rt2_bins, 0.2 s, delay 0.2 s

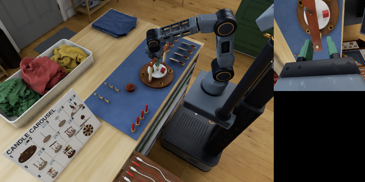R 433 127 262, 0 -29 -96, -100 -1 0, 40. Base. Camera 66 910 1083, 32 -50 -81, -84 -54 0

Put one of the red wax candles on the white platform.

0 115 161 116 129 129 128 147 128 128 128
